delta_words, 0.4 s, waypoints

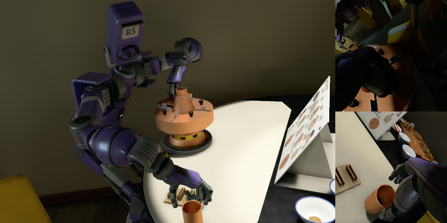R -15 604 706, 0 100 0, 100 0 7, 73, tips 15 3 124, 24 91 126, 6 91 125, -10 40 66. L -34 505 1338, -2 100 6, 43 -5 90, 12, tips 15 -34 124, 23 -61 125, 6 -61 125, -10 -44 56. Base. Camera 712, -5 40 91, 99 14 0

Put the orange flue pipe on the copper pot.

R right 1 down 26 near 1 tipaway 0 close 17t500511500i500491500m500489500r500500500 L right 2 down 7 near 8 tipaway 0 close 11t501486495i499508498m500507497r500500500 B500500500
